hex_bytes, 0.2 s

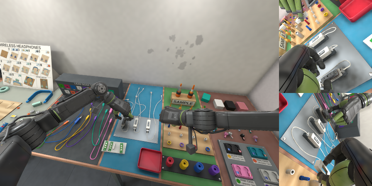R 137 496 342, 16 86 48, -95 -1 32, 6, tips 15 32 124, 15 60 126, 7 45 62, -10 43 56, -22 42 50. L -85 549 389, 3 100 0, -98 3 19, 13, tips 17 -27 106, 17 -67 108, 6 -43 74, -10 -40 66, -21 -39 60. Base. Camera 585, 0 67 74, 100 0 0

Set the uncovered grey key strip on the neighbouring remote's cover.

800800800800800800FFF8008008008008008008008008008008008008008008007F7804850800800800E9780080080080D81D802800800800800800800800800800800800800
